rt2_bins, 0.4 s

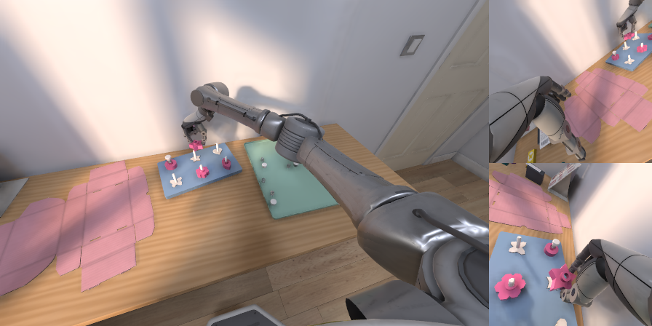R 785 22 113, -3 -1 -100, 39 92 -2, 21, tips 14 22 134, 16 69 135, 7 48 68, -11 46 60. L 380 501 325, 0 0 -100, -100 0 0, 104, tips 9 10 133, 25 -112 135, 7 -113 135, -11 -113 131. Base. Head -15 44. Camera 134 -18 595, 69 -19 -70, -26 -97 0

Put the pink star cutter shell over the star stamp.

0 136 141 116 128 128 128 241 128 128 128 128 128 128 128 128 128 128 128 128 128 128 128 128 128 128 0 128 128 128 128 128 128 128 128 128 128 128 128 128 128 128 128 128
